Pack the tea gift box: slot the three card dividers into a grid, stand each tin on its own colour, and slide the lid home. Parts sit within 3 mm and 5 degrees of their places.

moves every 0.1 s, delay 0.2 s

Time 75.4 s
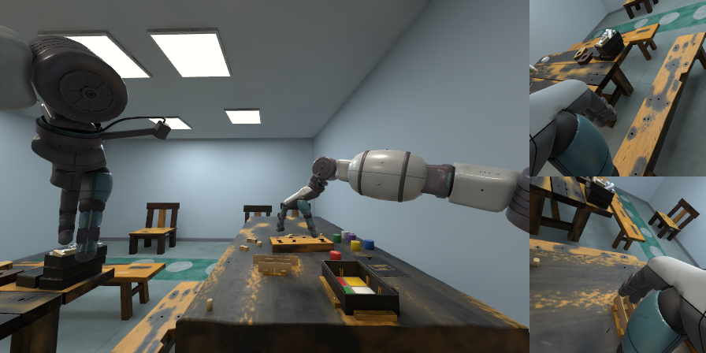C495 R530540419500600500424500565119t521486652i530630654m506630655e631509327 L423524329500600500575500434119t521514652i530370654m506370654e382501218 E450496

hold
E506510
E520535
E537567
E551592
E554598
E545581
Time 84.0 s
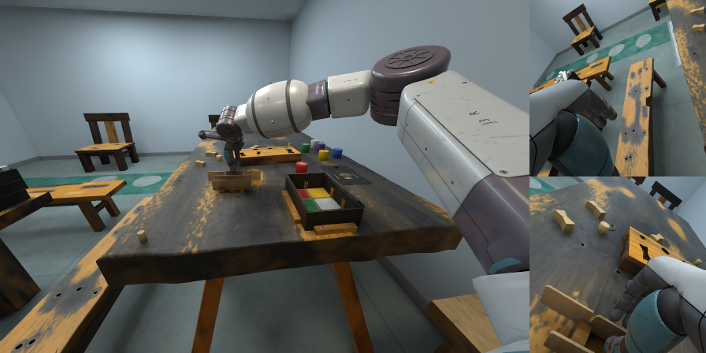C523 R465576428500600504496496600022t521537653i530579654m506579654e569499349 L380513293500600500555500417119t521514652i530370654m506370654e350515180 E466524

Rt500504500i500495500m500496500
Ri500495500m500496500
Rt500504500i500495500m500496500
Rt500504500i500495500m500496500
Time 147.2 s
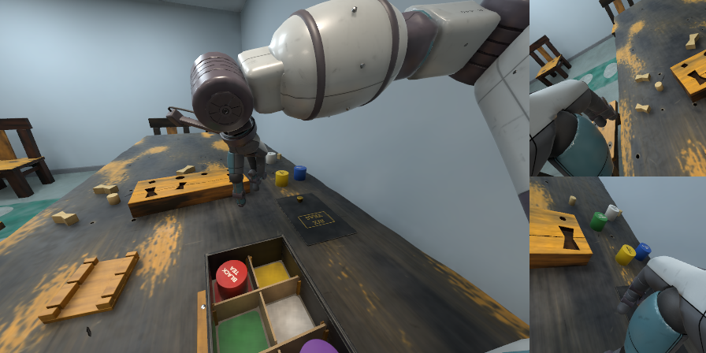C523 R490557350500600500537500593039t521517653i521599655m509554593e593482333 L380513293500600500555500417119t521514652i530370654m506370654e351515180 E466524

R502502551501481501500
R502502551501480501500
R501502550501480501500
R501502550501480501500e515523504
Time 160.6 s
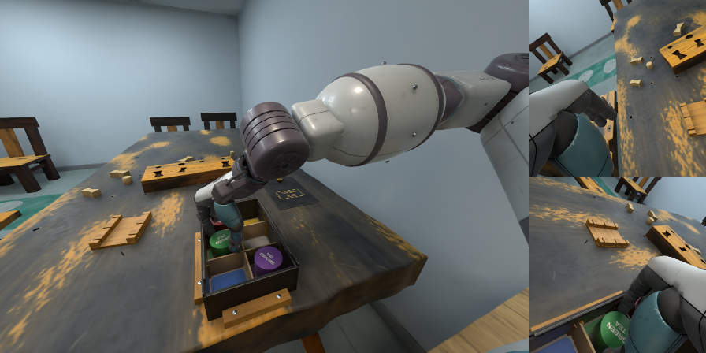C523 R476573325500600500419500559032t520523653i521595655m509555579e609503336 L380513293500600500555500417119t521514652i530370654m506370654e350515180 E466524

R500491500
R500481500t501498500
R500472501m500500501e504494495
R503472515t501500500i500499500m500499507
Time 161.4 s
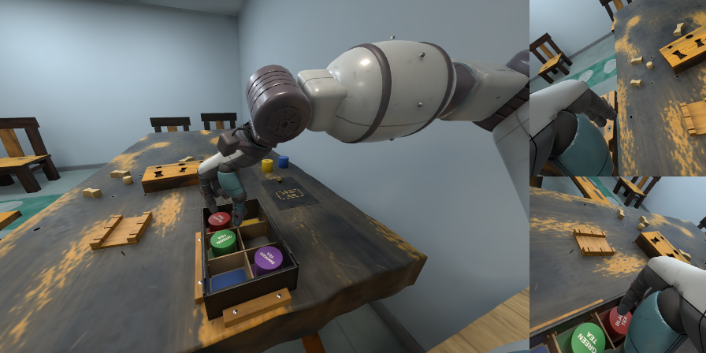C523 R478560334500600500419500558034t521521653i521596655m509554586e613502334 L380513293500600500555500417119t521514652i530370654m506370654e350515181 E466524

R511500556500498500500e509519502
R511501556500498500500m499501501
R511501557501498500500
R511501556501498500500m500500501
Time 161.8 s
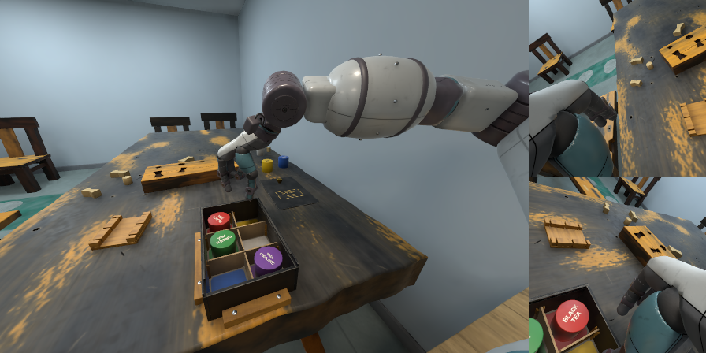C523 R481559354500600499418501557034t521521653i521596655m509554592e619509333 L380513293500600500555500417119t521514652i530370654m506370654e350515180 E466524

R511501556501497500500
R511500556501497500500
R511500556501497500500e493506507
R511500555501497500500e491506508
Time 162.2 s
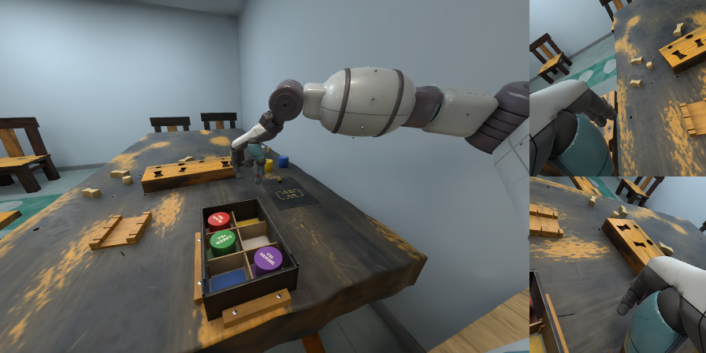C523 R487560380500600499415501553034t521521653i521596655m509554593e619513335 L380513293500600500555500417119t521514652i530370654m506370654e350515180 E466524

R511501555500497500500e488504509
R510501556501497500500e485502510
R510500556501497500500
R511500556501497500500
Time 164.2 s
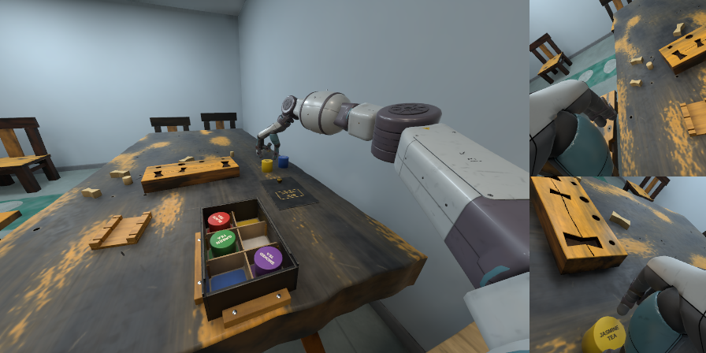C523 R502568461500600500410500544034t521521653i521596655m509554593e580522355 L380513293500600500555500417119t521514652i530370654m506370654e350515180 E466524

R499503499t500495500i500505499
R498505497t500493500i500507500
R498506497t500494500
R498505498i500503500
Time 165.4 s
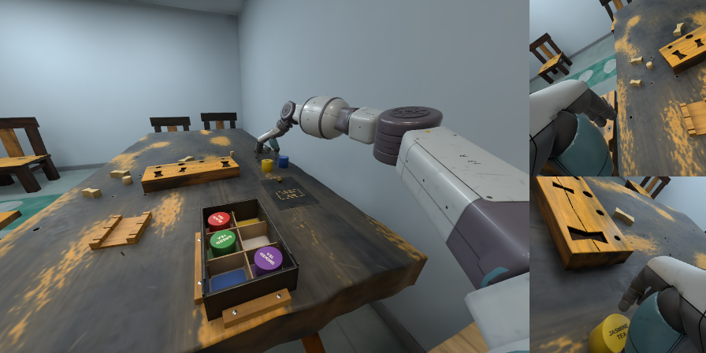C523 R501574460500600500410500544045t521513653i521603654m509554593e581524355 L380513293500600500555500417119t521514652i530370654m506370654e350515180 E466524

hold
Rt500502500i500499500
Rt500505500i500496500
Rt500508500i500492500
Rt500510500i501490500
Rt500511500i501490500
Rt500501500i500498500
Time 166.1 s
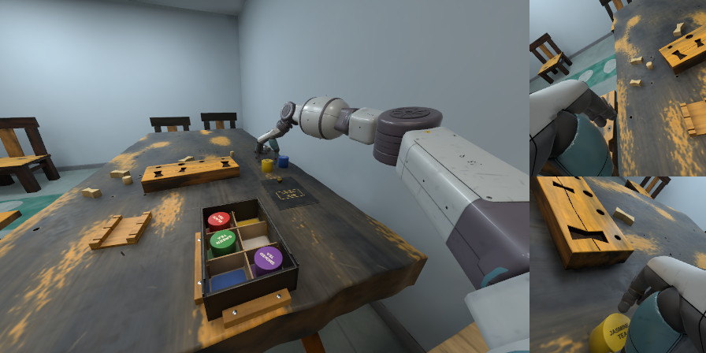C523 R501574460500600500410500544039t521518653i521599654m509554593e582524355 L380513293500600500555500417119t521514652i530370654m506370654e350515180 E466524

Rt500503499i500495499m500500497
Rt501507499i501491499m500499496
Rt501509499m500499496
R500497500t501511499i501490499m500500496
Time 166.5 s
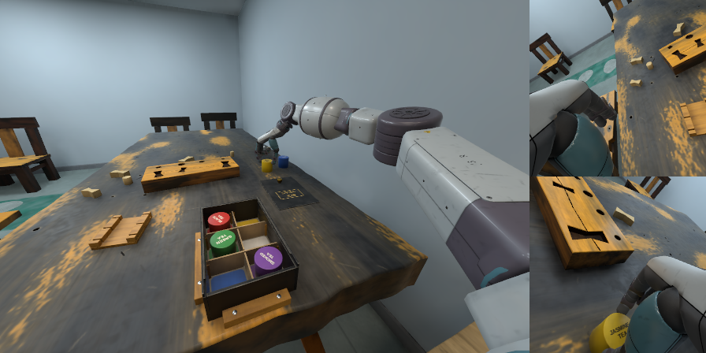C523 R501574460500600500410500544032t521522653i521594654m509554592e582524355 L380513293500600500555500417119t521514652i530370654m506370654e350515180 E466524

R500492500t501512499i501490499m500500496
R500484499m500500496
R499477499i501489499m500500496
R499467496m500500496
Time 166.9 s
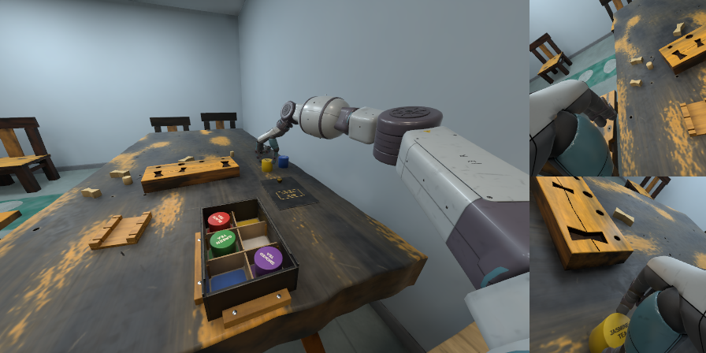C523 R501573460500600500410500544030t522523653i522593655m509554587e581524355 L380513293500600500555500417119t521514652i530370654m506370654e350515180 E466524

R498459490
R497458477m500501497
R495467461
R495480450
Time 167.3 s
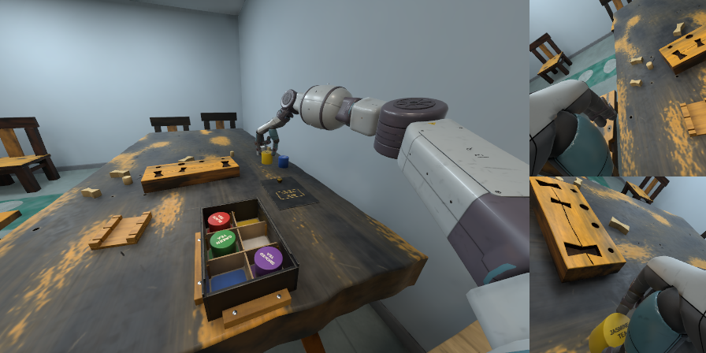C523 R501560458500600500410500544030t522523653i521593655m509554582e581518353 L380513293500600500555500417119t521514652i530370654m506370654e350515180 E466524

R494490446m500501499e543496483
R494498444
R492500444
R492501443
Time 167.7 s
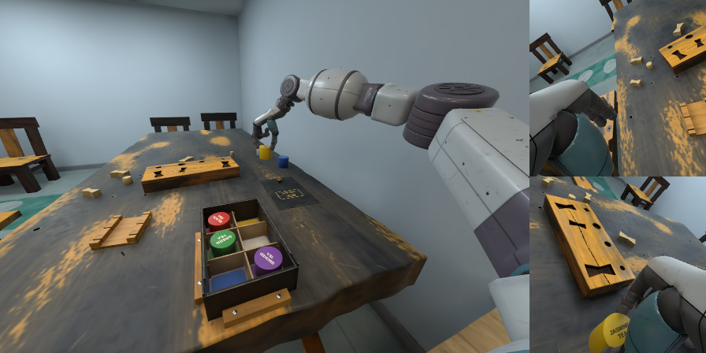C523 R499550440501600501410500544031t522523653i521593655m509555579e596513347 L380513293500600500555500417119t521514652i530370654m506370654e350515181 E466524

R492500443
R493500443
R493499443
R493500444
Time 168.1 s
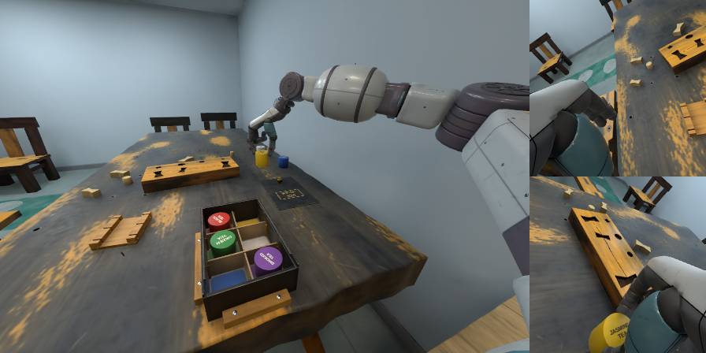C523 R496551417501600501410500544031t522523653i521593655m509555579e610513340 L380513293500600500555500417119t521514652i530370654m506370654e350515180 E466524

R493500444e517504490
R493500444e515504491
R492499443e513503492
R492499443
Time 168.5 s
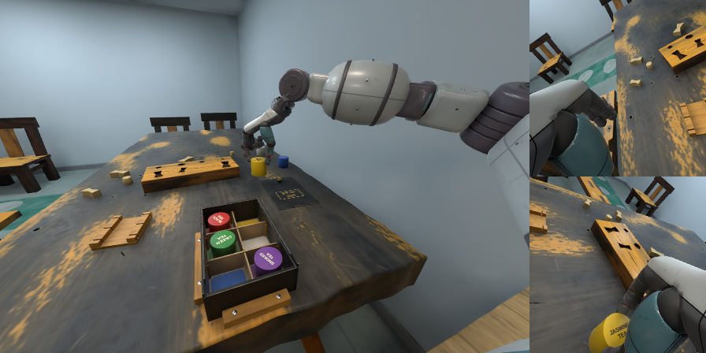C523 R493551393501600501410500544031t522523653i521593655m509555579e619514335 L380513293500600500555500417119t521514652i530370654m506370654e350515180 E466524

R493500444
R493501445
R493504445
R494514454
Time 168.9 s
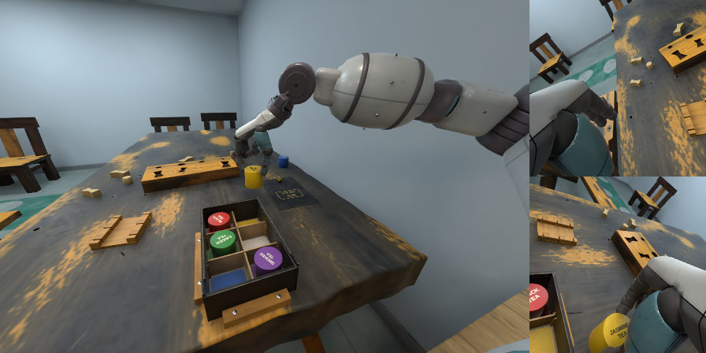C523 R490550369501600501410500544031t522523653i521593655m509555579e623514332 L380513293500600500555500417119t521514652i530370654m506370654e350515180 E466524

R496529468e504510501
R498534483
R499530494
R500518499
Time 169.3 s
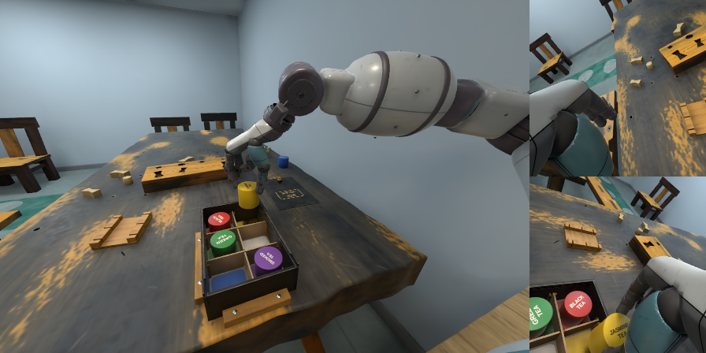C523 R488556351501600501410500544031t522523653i521593655m509555579e625514331 L380513293500600500555500417119t521514652i530370654m506370654e350515181 E466524

hold
hold
hold
hold
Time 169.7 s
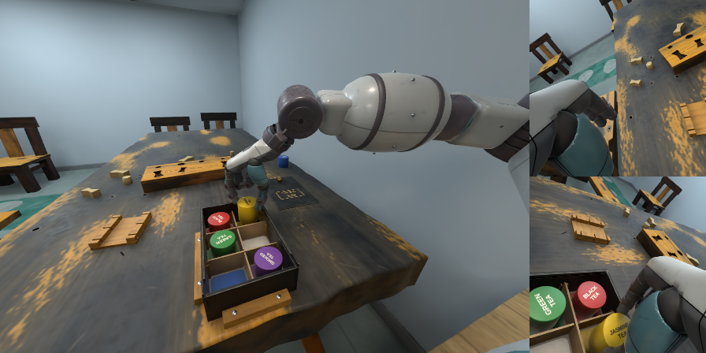C523 R488565349501600500410501544031t522523653i521593655m509555579e626517331 L380513293500600500555500417119t521514652i530370654m506370654e350515180 E466524

R500502500
R500504500
R500505499
R500506499
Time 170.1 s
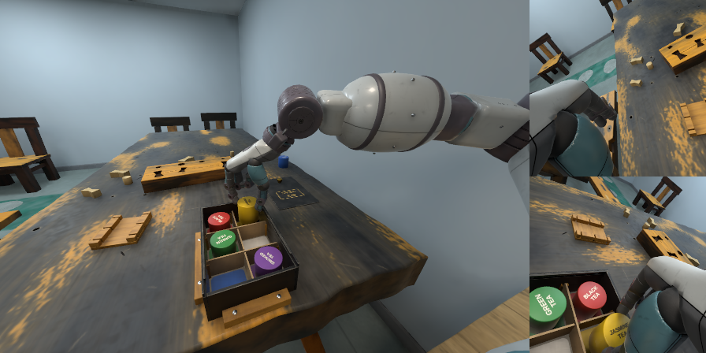C523 R488565349501600500410501544031t522523653i521593655m509555579e626517331 L380513293500600500555500417119t521514652i530370654m506370654e350515180 E466524

R500506499
R500506500
R500505500
R500505500
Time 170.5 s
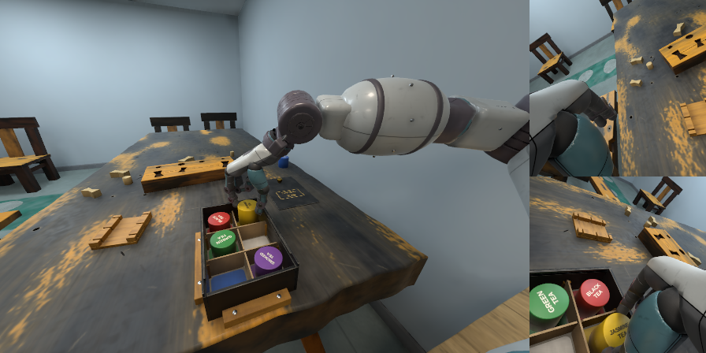C523 R488567348501600500410501544031t522523653i521593655m509555579e626518331 L380513293500600500555500417119t521514652i530370654m506370654e350515180 E466524

R500506500
R500506500500499501500
R500506500
R500506501
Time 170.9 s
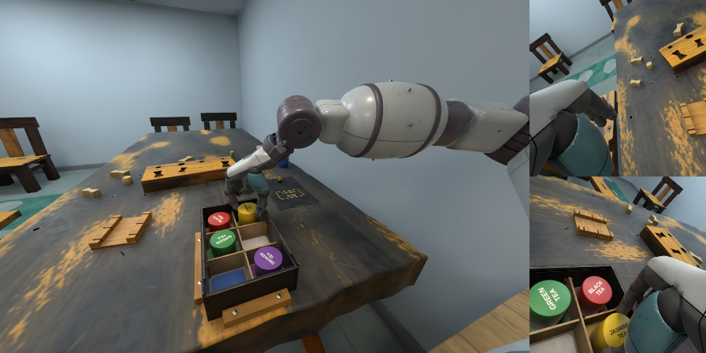C523 R488570348501600500410501544031t522523653i521593655m509555579e626519331 L380513293500600500555500417119t521514652i530370654m506370654e350515180 E466524

R500506500
R500504500
hold
hold
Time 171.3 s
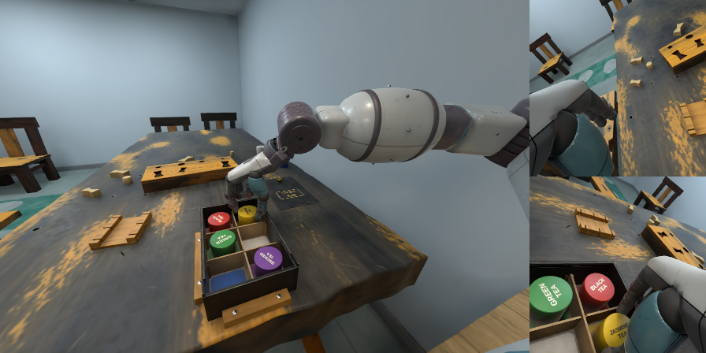C523 R487572349500600500410500543031t522523653i521593655m509555579e626520331 L380513293500600500555500417119t521514652i530370654m506370654e350515180 E466524

Rt500509498i501490498
Rt500504499i501495499
Rt501500500i500501500
Rt501500500
Rt501499500i500501500
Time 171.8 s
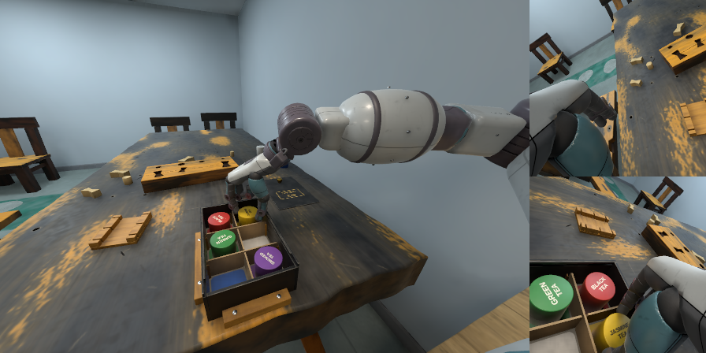C523 R487573349500600500410500543031t521522653i522593655m509555579e627520331 L380513293500600500555500417119t521514652i530370654m506370654e350515180 E466524

R500497499t500499500
R499494498
R499487499t500499500
R500482499
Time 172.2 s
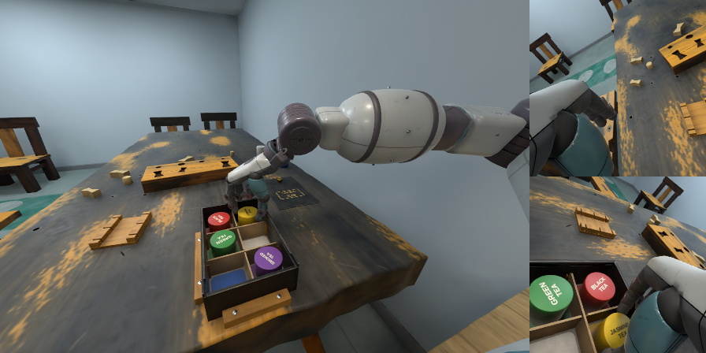C523 R487572348500600500410500543033t521522653i521595655m509555579e627520331 L380513293500600500555500417119t521514652i530370654m506370654e350515180 E466524

R500480500m500499506
R500482500t500501500m500498509
R500488501i500499500m500499509
R500495500m500500507
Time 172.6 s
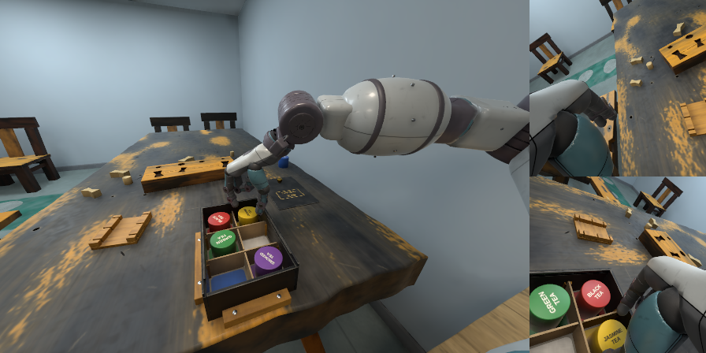C523 R487566348500600500410500543034t521521653i522595655m509555581e626517331 L380513293500600500555500417119t521514652i530370654m506370654e350515180 E466524

Rm500501505
hold
Rt500499500i500501500
R501497505t500496500i500504500
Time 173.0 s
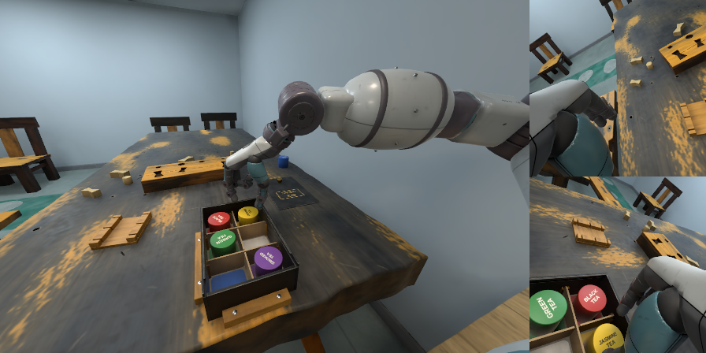C523 R487563348500600500410500543032t521522653i522594655m509554591e626516330 L380513293500600500555500417119t521514652i530370654m506370654e350515180 E466524

R503493511t500492500i500507500
R507492523t500492500i500507500e503506500
R511495535500501500500e504509500
R514498546500502500500e504509500
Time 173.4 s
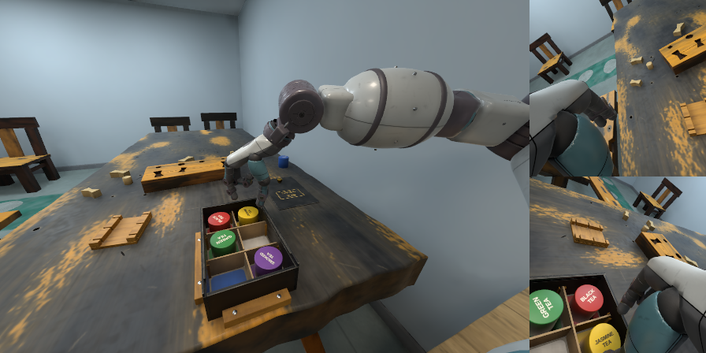C523 R488562350500600500410500543038t521518653i522598655m509555592e626516330 L380513293500600500555500417119t521514652i530370654m506370654e350515180 E466524

R515500551500502500500e501507501
R516500553500502500500
R516500553501503500500
R516500553501504500500
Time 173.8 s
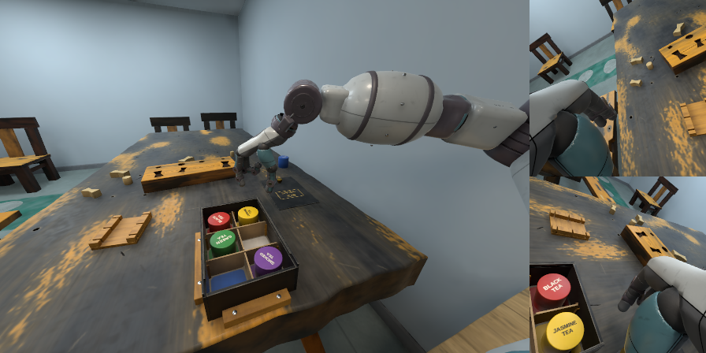C523 R493560367500600500411500545045t521513653i522602655m509555592e627520330 L380513293500600500555500417119t521514652i530370654m506370654e350515180 E466524

R516501553501505500500
R516501554501505500500
R516500554501506499500
R516500553501506499500e489498508
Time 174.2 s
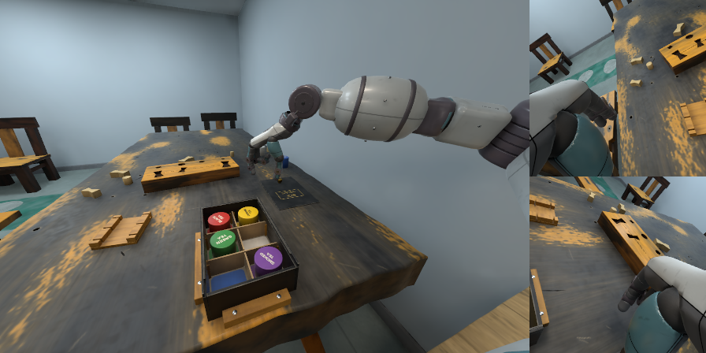C523 R500560390499600499413500549045t521513653i522602655m509555592e626520332 L380513293500600500555500417119t521514652i530370654m506370654e350515180 E466524

R515500553501507500500e487498509
R516501553501507500500e486497509
R516500553501507500500e483497511
R516500553501507499500
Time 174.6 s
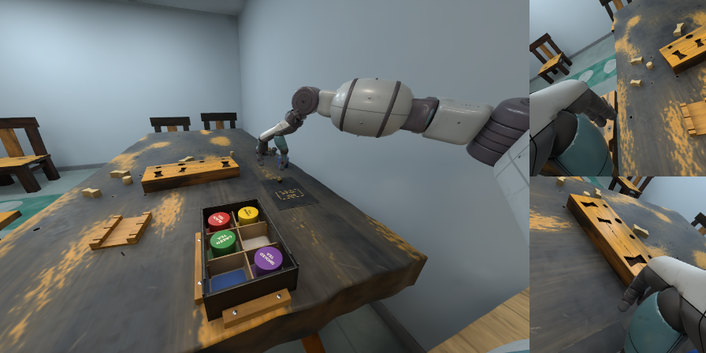C523 R506560412500600499417500556045t521513653i522602655m509555592e622519335 L380513293500600500555500417119t521514652i530370654m506370654e350515180 E466524

R515500553501506499500
R515500553501505500500
R515500553501504500500
R516500554501504499500
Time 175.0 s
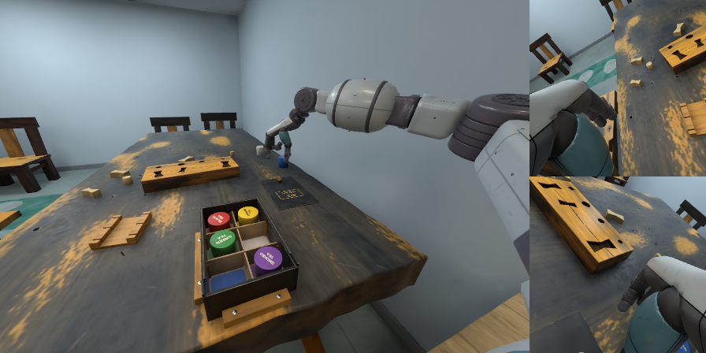C523 R513560434500600499423501564045t521513653i522602655m509555592e614517339 L380513293500600500555500417119t521514652i530370654m506370654e350515180 E466524

R516500554501504499500
R515500553
R515501553502502500500
R513505550
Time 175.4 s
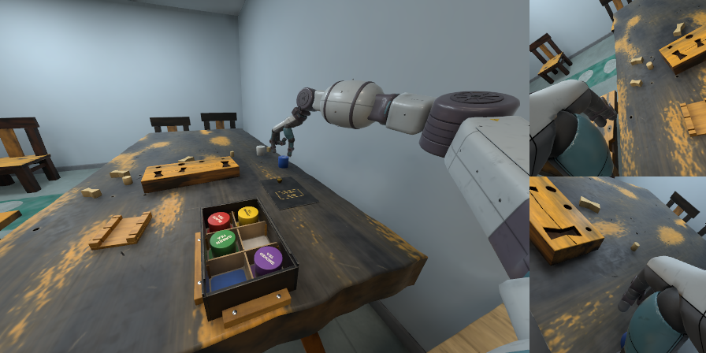C523 R520560456500600499427501568045t521513653i522602655m509555592e601517346 L380513293500600500555500417119t521514652i530370654m506370654e350515180 E466524

R512511543501501499500
R508516531
R504519518
R501515507
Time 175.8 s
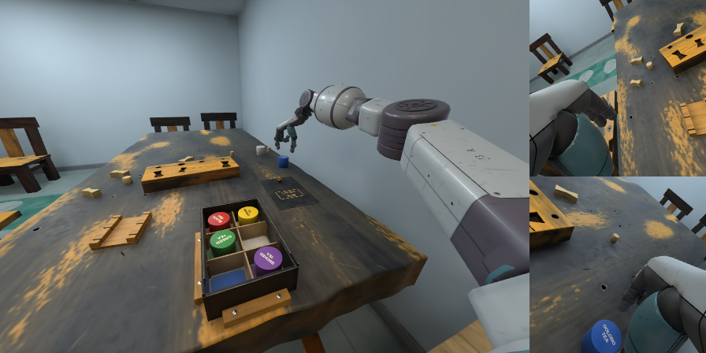C523 R526562476499600499428500569045t521513653i522602655m509555592e579521355 L380513293499600500555500417119t521514652i530370654m506370654e350515180 E466524

R500506502
hold
hold
hold
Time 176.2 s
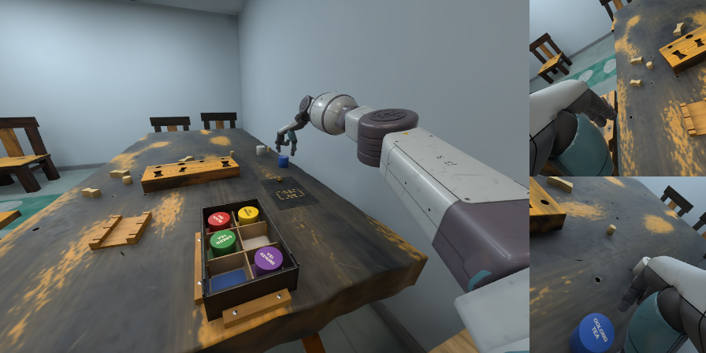C523 R527568481500600500428500569045t521513653i522602655m509555592e572526357 L380513293500600500555500417119t521514652i530370654m506370654e350515180 E466524

hold
hold
R499501498
R498502495
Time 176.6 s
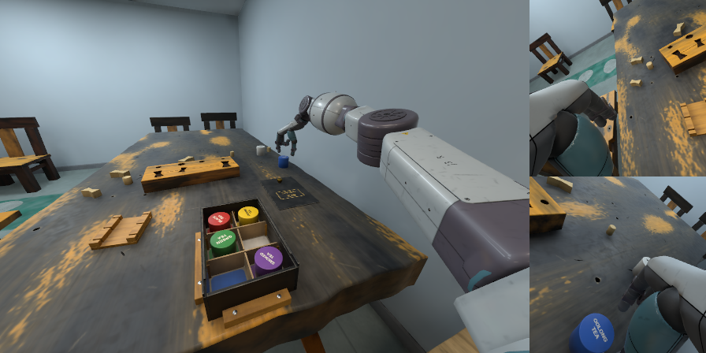C523 R527568481500600500428500569045t521513653i522602655m509555592e572526357 L380513293500600500555500417119t521514652i530370654m506370654e350515180 E466524

R498503494500499500500
R498503496500497500500
R498503497500497500500
R496504496500497500500
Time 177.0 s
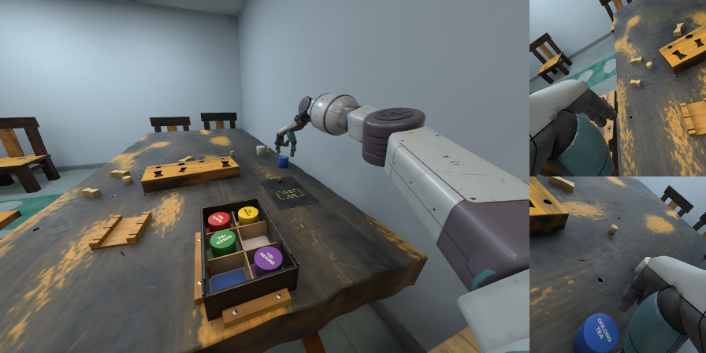C523 R526569480500600500428500569045t521513653i522602655m509555592e575525356 L380513293500600500555500417119t521514652i530370654m506370654e350515180 E466524

R497504496500496500500
R498504497500496501500
R499505499500497501500
R500506499500497500500
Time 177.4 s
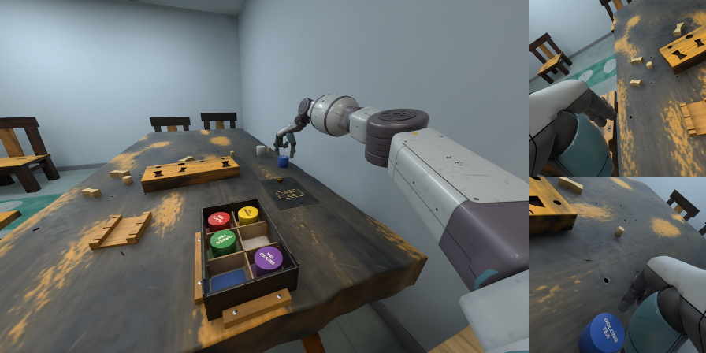C523 R525570478500600500424500565045t521513653i522602655m509555592e577526356 L380513293500600500555500417119t521514652i530370654m506370654e350515180 E466524

R500507500
R500506500
R500504500500499500500
hold
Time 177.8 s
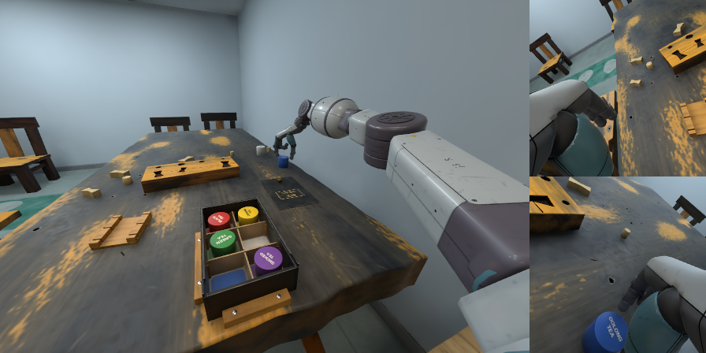C523 R525572478500600500421500562045t521513653i522602655m509555592e576527356 L380513293500600500555500417119t521514652i530370654m506370654e350515180 E466524

hold
R500500500t500502500
Rt500506500i500497500
Rt500509500i500493500
Rt500510500i500490500
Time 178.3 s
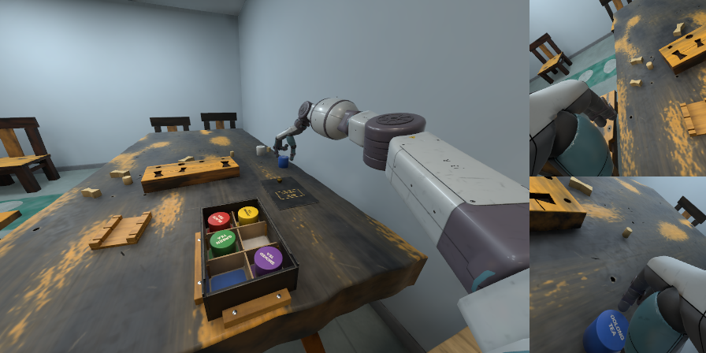C523 R525574478500600500421500561045t521513653i522602655m509555592e576528357 L380513293500600500555500417119t521514652i530370654m506370654e350515180 E466524

Rt500510500i500489500
Rt500501500i500498500
Rt501503499i501495499m500500498
Rt501508499i501491499m500499496
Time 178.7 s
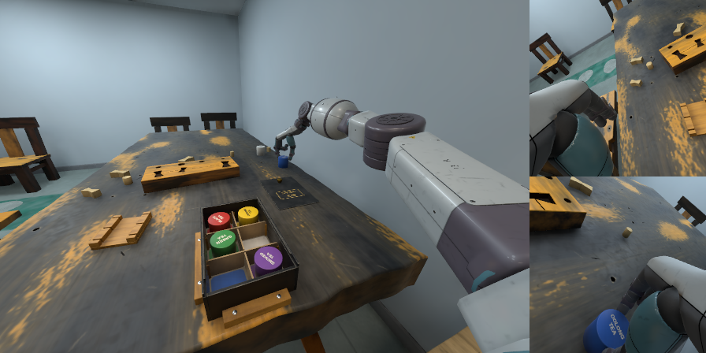C523 R525574478500600500421500561031t521523653i521594655m509555592e576528357 L380513293500600500555500417119t521514652i530370654m506370654e350515180 E466524

Rt501509499i501491499
R500497500t500512499i501489499m500500496
R500492500m500500496
R500483499m500500496
